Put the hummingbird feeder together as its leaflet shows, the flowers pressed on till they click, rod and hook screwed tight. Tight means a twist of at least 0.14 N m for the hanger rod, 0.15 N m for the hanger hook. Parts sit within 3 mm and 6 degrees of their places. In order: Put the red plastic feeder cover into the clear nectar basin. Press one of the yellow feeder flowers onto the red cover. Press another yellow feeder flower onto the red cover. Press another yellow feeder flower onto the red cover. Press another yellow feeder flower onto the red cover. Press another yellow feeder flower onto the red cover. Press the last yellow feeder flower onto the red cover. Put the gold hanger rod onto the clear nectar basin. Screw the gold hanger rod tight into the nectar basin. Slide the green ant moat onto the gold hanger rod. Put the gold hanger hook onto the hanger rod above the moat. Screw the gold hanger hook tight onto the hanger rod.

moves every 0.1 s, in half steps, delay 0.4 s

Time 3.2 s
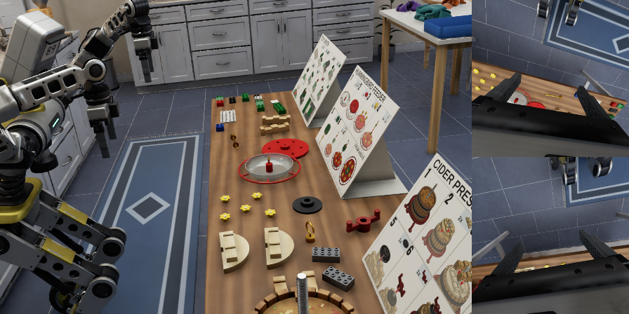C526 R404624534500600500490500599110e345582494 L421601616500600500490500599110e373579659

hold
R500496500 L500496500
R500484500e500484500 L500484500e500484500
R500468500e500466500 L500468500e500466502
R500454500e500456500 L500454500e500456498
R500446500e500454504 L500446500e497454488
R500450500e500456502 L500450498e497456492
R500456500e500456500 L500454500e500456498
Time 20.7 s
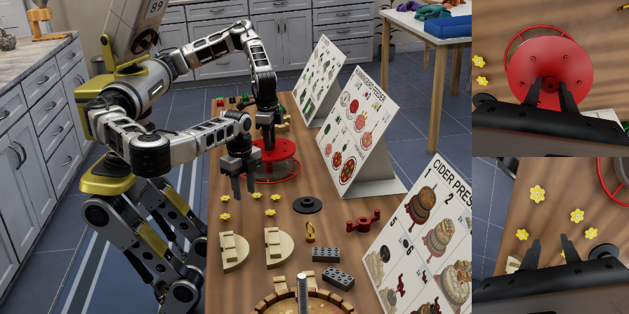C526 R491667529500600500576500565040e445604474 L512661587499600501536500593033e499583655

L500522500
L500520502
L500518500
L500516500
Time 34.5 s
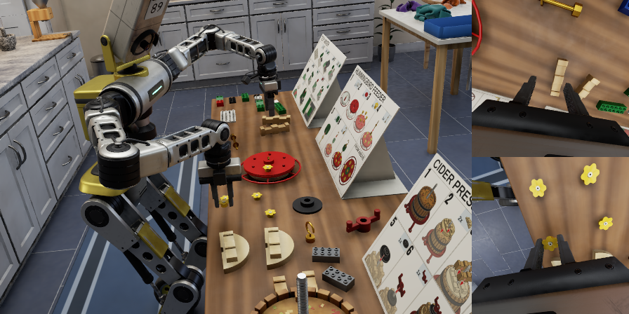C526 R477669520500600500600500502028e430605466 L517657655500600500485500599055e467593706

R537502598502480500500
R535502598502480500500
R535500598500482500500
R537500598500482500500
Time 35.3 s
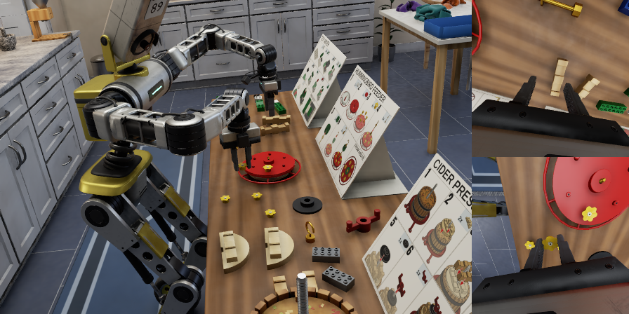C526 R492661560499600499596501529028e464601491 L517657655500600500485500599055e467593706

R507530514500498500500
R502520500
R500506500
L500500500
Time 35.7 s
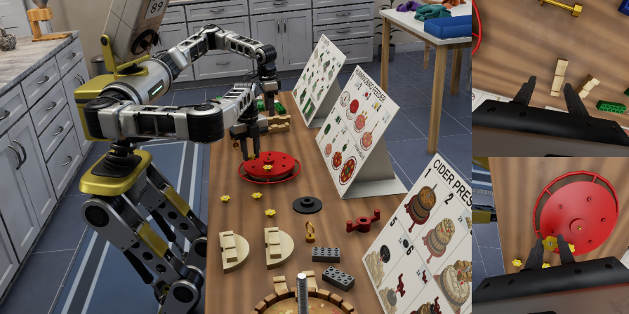C526 R497663576500600500592500540028e473603508 L517657655500600500485500599055e467593706

hold
hold
R500506498
R500514498e500500500
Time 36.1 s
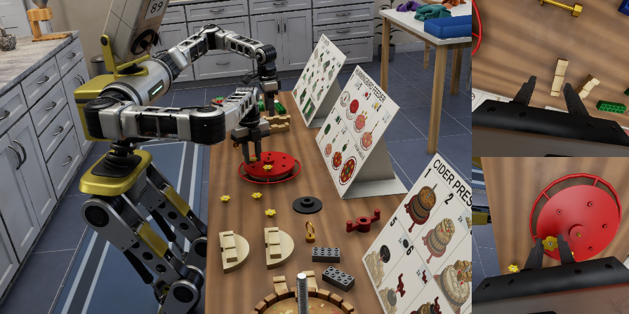C526 R498667578500600500591500540028e474605511 L517657655500600500485500599055e467593706

R500518498
R500518500
R500516502
R500512500
R500508500
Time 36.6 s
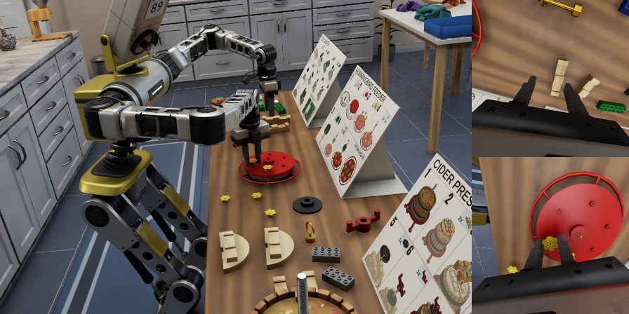C526 R498669578500600500592500540028e474606511 L517657655500600500485500599055e467593706

hold
R500500500
R500494500
hold
hold
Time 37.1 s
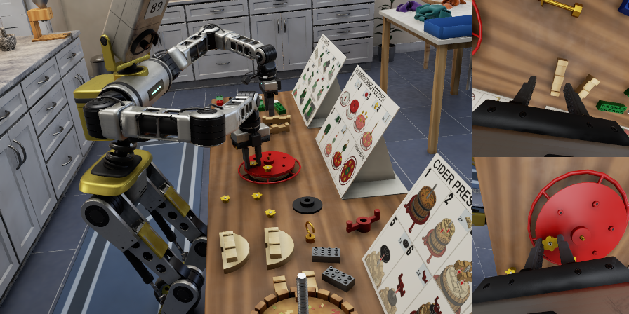C526 R498671578500600500592500540028e474607511 L517657655500600500485500599055e467592706

hold
hold
R500500500
R500504500500500500514
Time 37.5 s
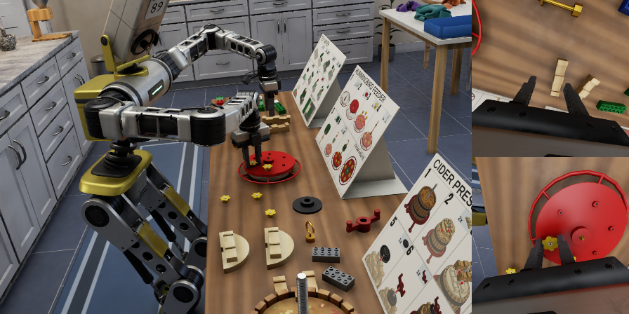C526 R498670578499600500591501540028e474606511 L517657655500600500485500599055e467593706

R500504500500500500513
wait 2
L500500498500500500485
L497500486
R500498498 L496502470
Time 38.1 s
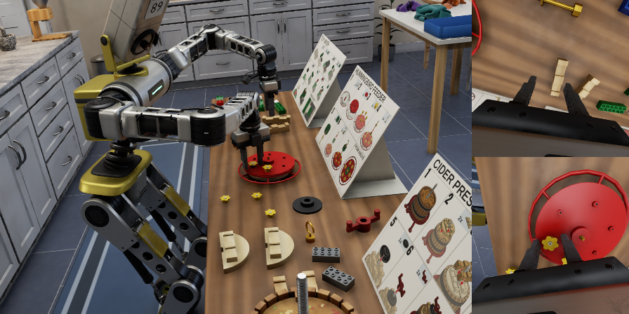C526 R498671578499600500591501540041e474607511 L517657655500600500485500599055e467593706

R500486498 L492502442500502500500
R500470496 L487504419
R500456476498502500500 L483504403500504500500
R499452450496506500500 L483504399e560470436
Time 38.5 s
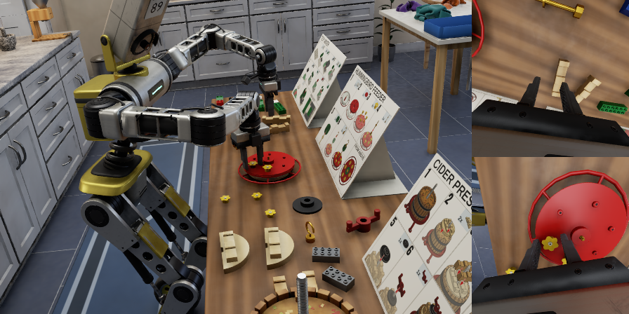C526 R498671578499600500591501540041e474607511 L517657653500600500485500599040e468592706

R499468420494510498500 L483504397500504500500
R499488400492512499500 L483504395
R501500392492514501500 L483504395
R499500390492514501500 L485502395498504500500
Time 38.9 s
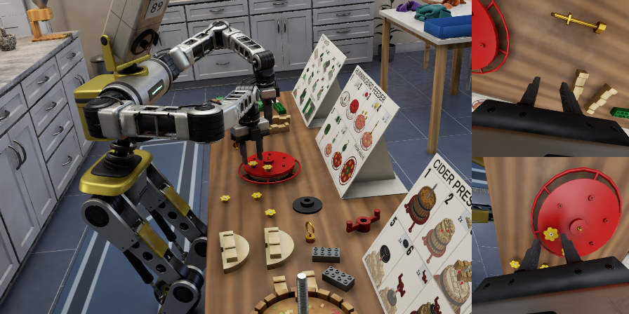C526 R498664574500600499592501539041e473603509 L514658636500600500487500599040e477589698

R499500390490514501500 L485504397e542490411
R499500390490514499500 L483504397500504500500e536488405
R499500392492514499500 L483504397
R499500390492514501500 L483504397498504500500
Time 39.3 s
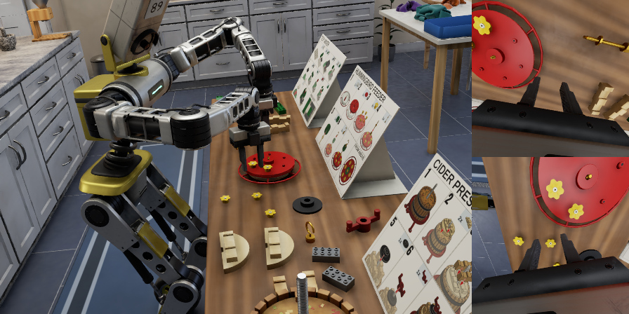C526 R498661553500600494595502530041e466600495 L511659613500600501488499599040e489584682

R499500390490514501500 L483504397
R501500390490512499500 L483504397498504500500
R501500390490512499500e450492465 L483504397
R499500390490514501500 L485504397500504500500
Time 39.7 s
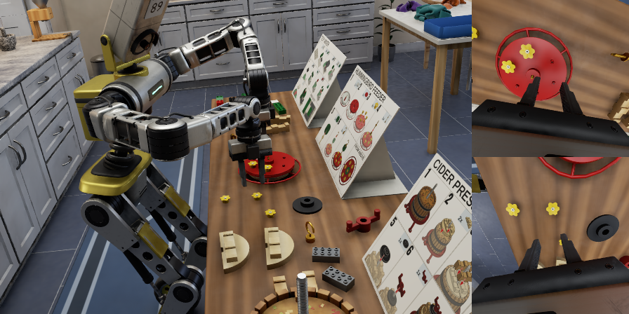C526 R498661530500599488598503520041e455599481 L507660591500600501491499600040e498582661

R499498392490514501500 L485504397e489510398
R499500392492514499500 L483506397
R499500390492514499500 L484512407498504498500
R499500390490514499500 L487522421
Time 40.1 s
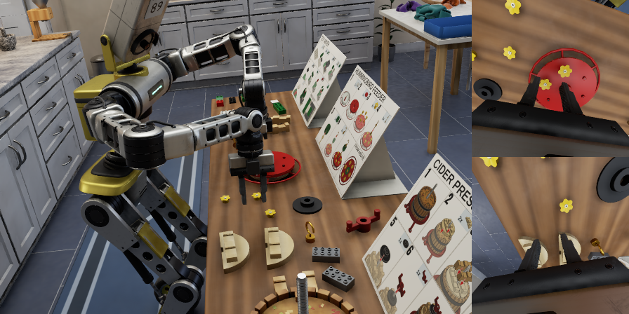C526 R498661506498598481599504510041e444599473 L503660569500600500494500600040e500585640

R499498392490514499500 L495530454
R499498392490514499500 L499530484500500500500
R499498392490512501500 L502518500
R499500392490512501500
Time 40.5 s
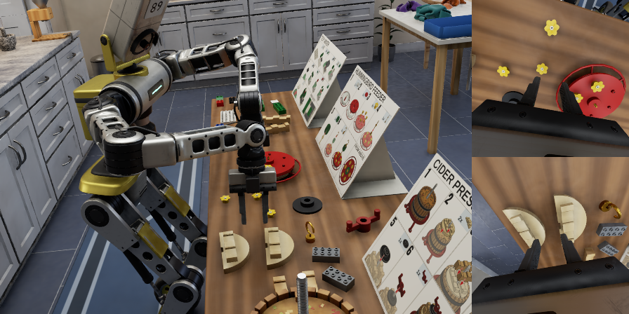C526 R497661482496597476600504500041e435599468 L500662548500600500496500600040e497588619

R499500390492514499500
R499500390490514499500
R499498392490514499500e510494505
R499500394490512499500e518498507
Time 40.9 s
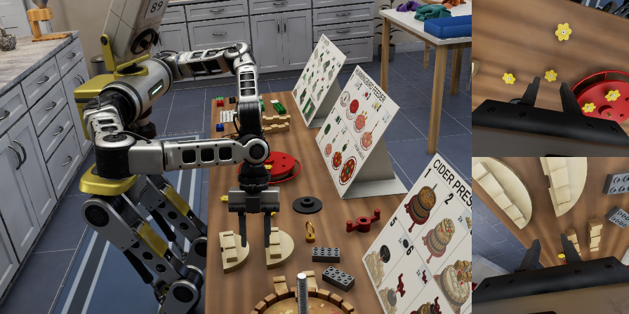C526 R497661459494595469599503490041e430600466 L500667544500600500496500600040e495593613

R501504400492512499500
R500516414492510499500 L500500500
R501524448494506498500
R501528482
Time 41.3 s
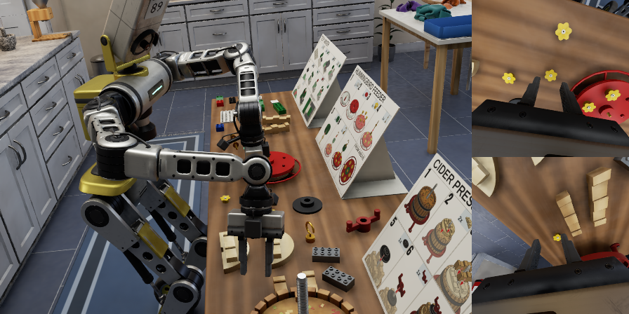C526 R496661435491593464598502479041e430600466 L500667544500600500496500600040e495593613

R504520500
hold
hold
hold
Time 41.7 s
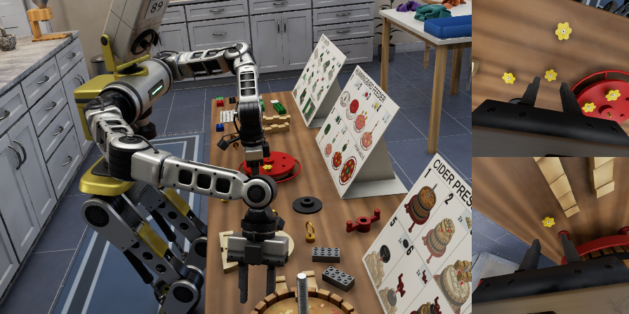C526 R496664420489591461596500473041e436602468 L500667544500600500496500600040e495593613

L500514500
L500532500
L498548502
L498554502
L498544500
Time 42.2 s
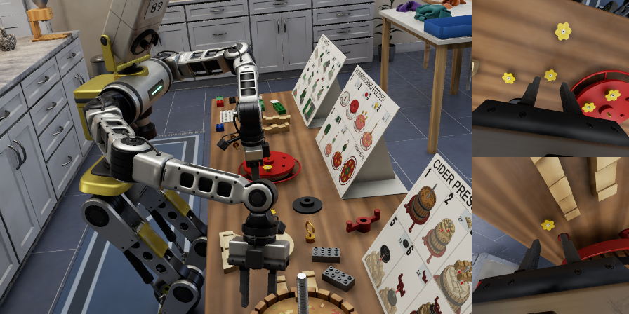C526 R496666420489591461596500473041e436603468 L500667544500600500496500600040e495593613

L500528500
L500512500
hold
hold
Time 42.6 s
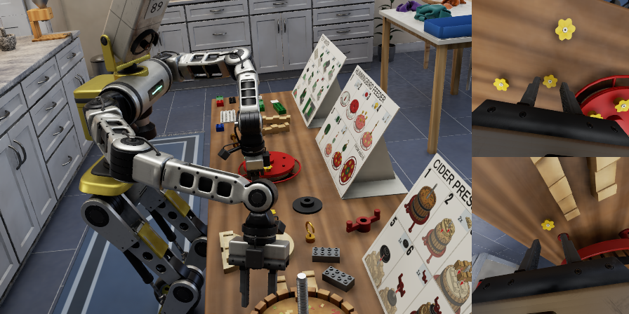C526 R496666421489591461596500473041e436603468 L499675544500600500496500600040e495598612

L500500500500500500460
hold
hold
hold
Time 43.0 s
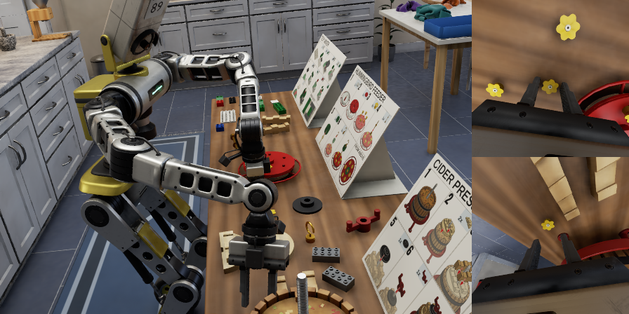C526 R496666421489591461596500473041e436603468 L499680544500600500496500600040e495600612

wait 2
L500484500
L500462500
L500432504
L499416518500502500500e504440528
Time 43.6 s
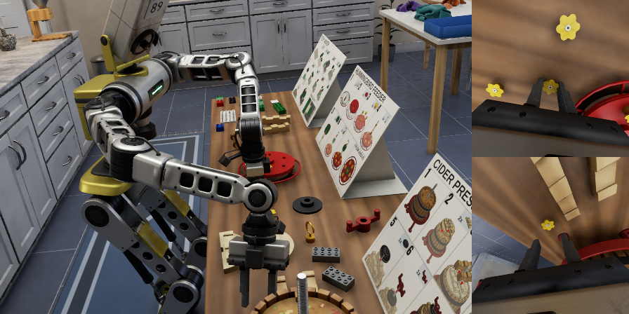C526 R496666421489591461596500473041e436603468 L499680544500600500496500600027e495600612

L501428552500504500500
L502456586500508500500
R500500502 L501480606500510502500
L500494614502510502500
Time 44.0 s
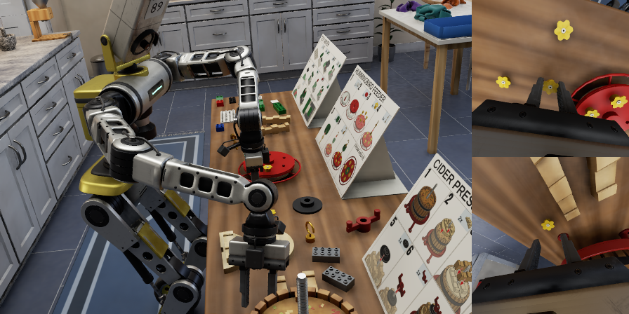C526 R496666420489591461596500473041e436603468 L499670545500600500496500600027e496596613

L500502616502510502500
L502504614502510500500
L501508608502510500500e493492601
L500514596502508500500e488496591
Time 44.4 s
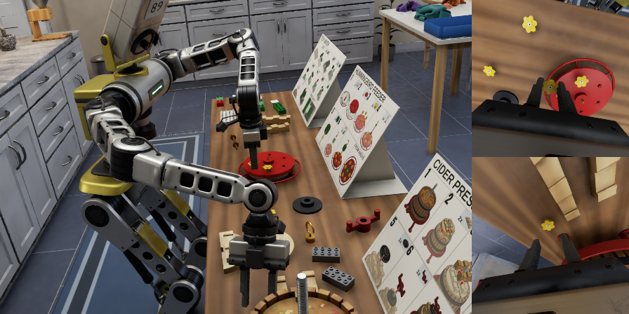C526 R496666421489591461596500473041e436603468 L500661563500600499502501600027e499585630

L500526562e493508553
L500532524502502502500e501516516
L500524502e504512498
hold
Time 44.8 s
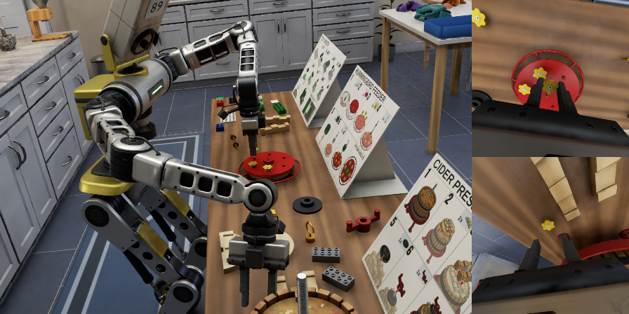C526 R496666421489591461596500473041e436603468 L500662584501600500509500600027e499583653

R500498500
hold
L500500500
hold
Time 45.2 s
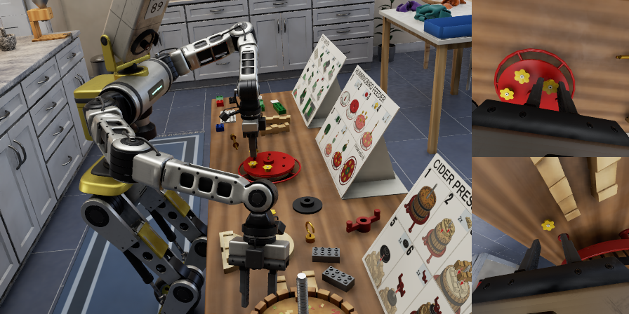C526 R496666421489591461596500473041e436603468 L500667592500600501511499599027e499585659

hold
R500514500 L498508500
R500532500 L498514500
R500550500 L498518500
R500556500 L500516500
R498544500 L502516500
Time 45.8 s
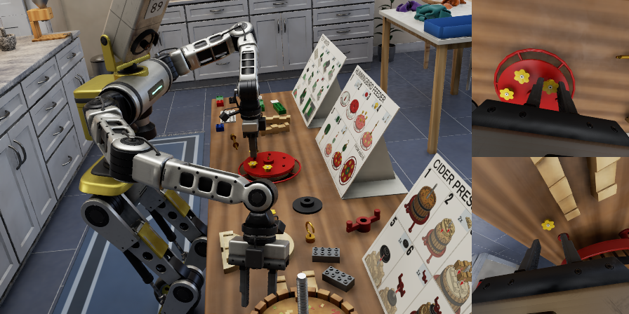C526 R496666421489591461596500473041e436603468 L500667592500600501511499599027e499585659

R500528500 L500512500
L500508500
R500504500
L500508502500500500500
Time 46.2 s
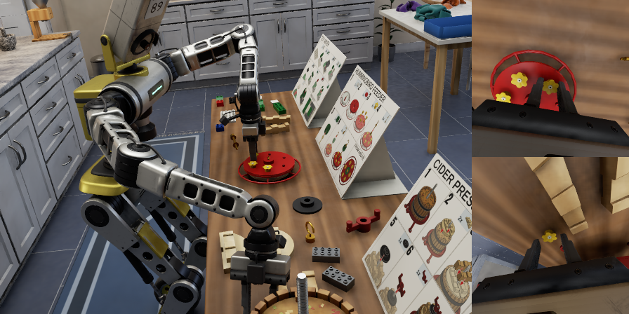C526 R496676421489591461596500473041e438607469 L499671592500600501511499599027e499587658

R500500498500500500460
hold
hold
hold
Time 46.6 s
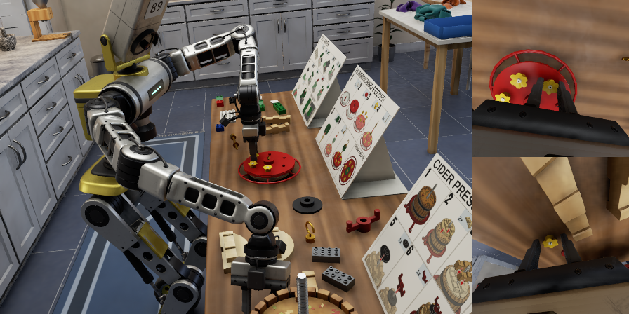C526 R496679421489591461596500473041e438609470 L500671592500600500511500599027e500588658

L500504500
L500498500
L500494500
hold
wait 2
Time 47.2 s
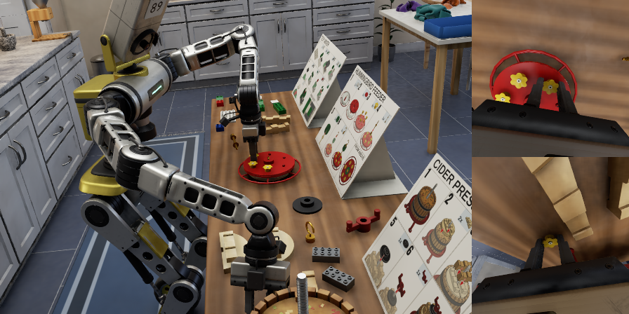C526 R496679420489591461596500473028e438609470 L500671592500600500511500599027e500588658

hold
hold
R500502500
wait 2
R500488500 L500502500
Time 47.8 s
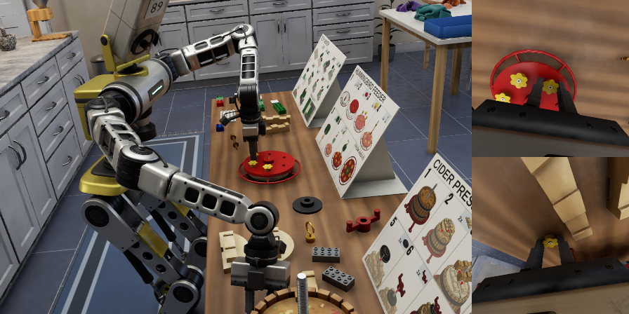C526 R496679420489591461596500473028e438609470 L500670592500600501511499599027e499587658

R500470500 L500504500500500500515
R500440502 L500504500500500500513
R503420510500498500500
R507426540500494500500
R511446569500492500500 L500498502
R514472591500490502500 L500486502
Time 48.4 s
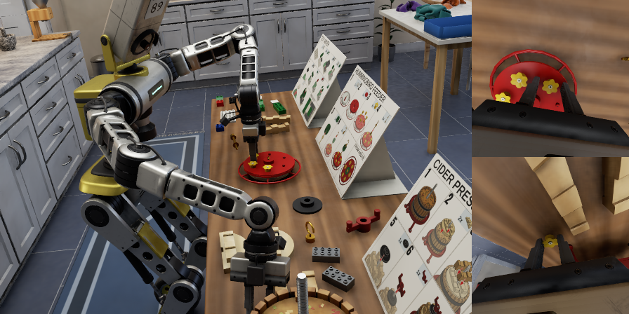C526 R496674420489591461596500473028e438608469 L500671592500600501511499599042e500588658

R517490601500488502500 L500470504
R519500605500486500500 L505456520498494500500
R519502607502486500500e510490505 L513448545500488500500
R517502607502488500500 L521462573500482500500
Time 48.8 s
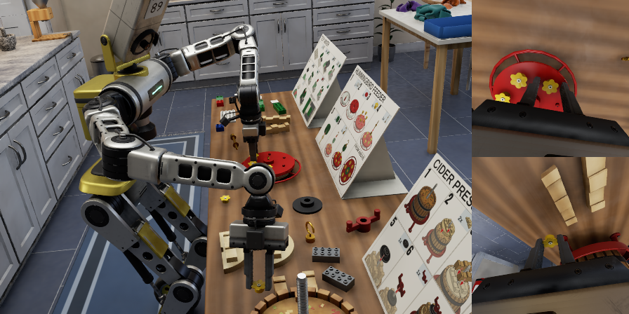C526 R498660431492591460597499478028e433601467 L500671592500600501511499599040e500588658

R517502607502488500500 L526482592500478500500e462492589
R519502607500486500500 L529494602500476500500e456502591
R519500605500486502500 L529494602500476500500e452508585
R517500605502488500500 L529494602500476500500
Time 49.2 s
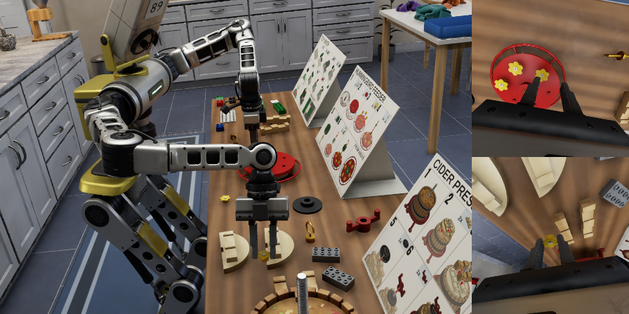C526 R502660453495591459599500488028e433599467 L501661599500600500505500600040e497584665

R517500605502488500500 L529494602502476500500
R519500605500486500500 L529492602502476500500
R519500605500486500500 L529492602502476500500
R517502605500486500500 L529492598500476500500
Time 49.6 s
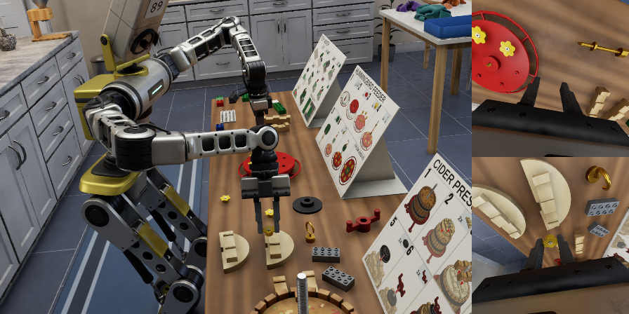C526 R506660476499591459600500497028e439598470 L508659620500600499487501599040e488584684

R517502605500486500500e553492549 L524494591500478500500
R517500605500486500500e554494555 L519496569502484500500e466508526
R519498605500488500500 L513498543502490500500e483508513
R519500603502488500500 L507498518e492504507
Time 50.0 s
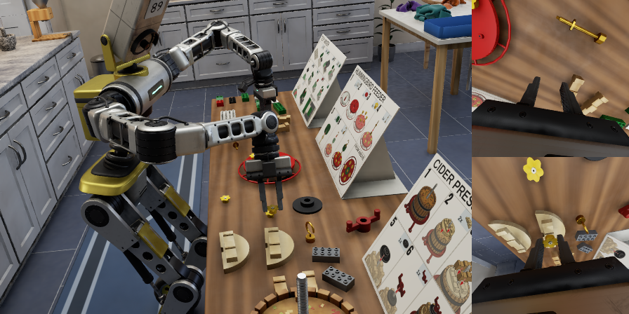C526 R510660498504591459600499507028e449598477 L514658642500600500470500595040e475589700

R517502605502486500500
R517500605500486500500
R517500605500486500500
R519500605500486500500 L500500500
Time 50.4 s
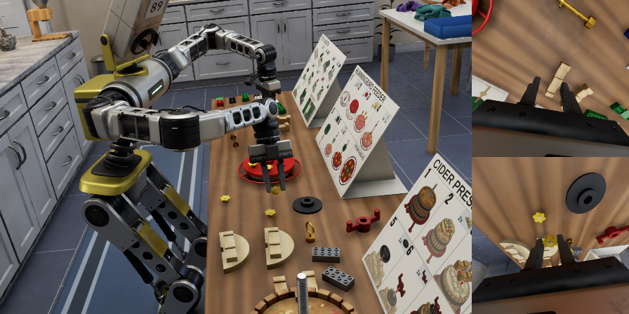C526 R513660521507591459599500517028e461598488 L517657655500600500460500592040e467592706

R519500605500486500500
R517500605502486500500
R517502605502486498500 L500500500500498500500
R517508597500488498500
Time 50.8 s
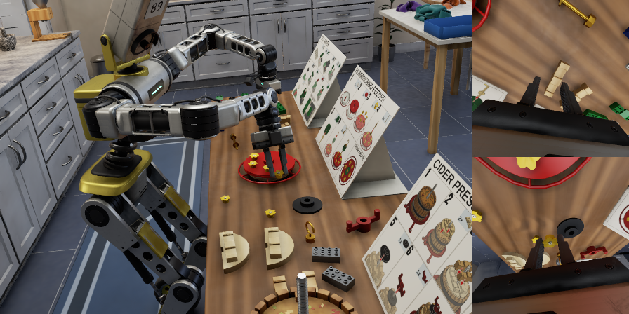C526 R517660544511591460596500527028e471599504 L517657655500600500460500592040e467592706

R514516583500490500500
R509526549500494500500
R503530516
R500520500
